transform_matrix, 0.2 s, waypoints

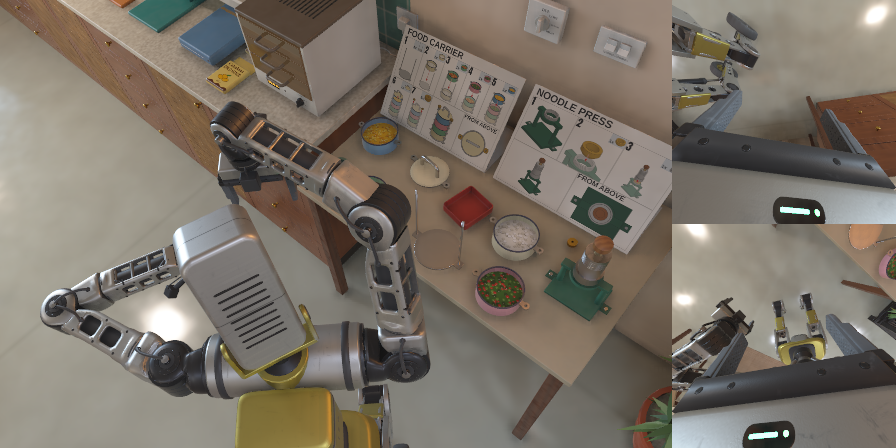R 340 23 497, 0 0 -100, 0 -100 0, 110. L 294 215 173, 0 0 -100, 93 38 0, 110. Base. Camera -295 -221 1341, 54 10 -83, -3 -99 -14
right matrix: 1.000 0.000 0.002 0.340 0.000 -1.000 0.000 0.023 0.002 0.000 -1.000 0.497; gripper: 0.110
left matrix: -0.378 0.926 0.001 0.294 0.926 0.378 0.000 0.215 -0.001 0.001 -1.000 0.173; gripper: 0.110
base: 0.000 0.000 0.000

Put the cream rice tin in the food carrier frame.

right matrix: 1.000 0.000 0.000 0.341 0.000 -1.000 0.000 0.023 0.000 0.000 -1.000 0.496
left matrix: -0.378 0.926 0.000 0.295 0.926 0.378 0.000 0.215 0.000 0.000 -1.000 0.172
base: 0.059 0.000 0.000
